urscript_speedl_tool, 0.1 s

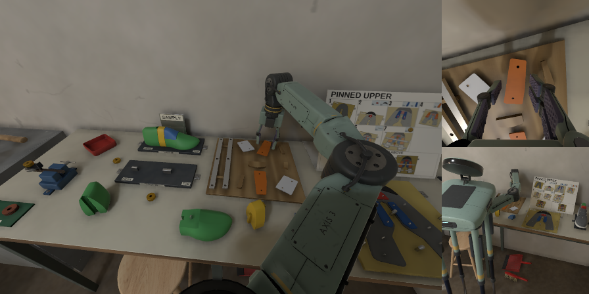R 194 442 579, 0 100 1, 94 0 -35, 54. Base. Camera 491, 0 63 77, 100 0 0

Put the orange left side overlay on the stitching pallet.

speedl(in_tool([-0.002, 0.008, 0.038, 0.00, 0.00, 0.00]), a=5)
rq_move(141)
set_base([0.000, 0.000, 0.00])
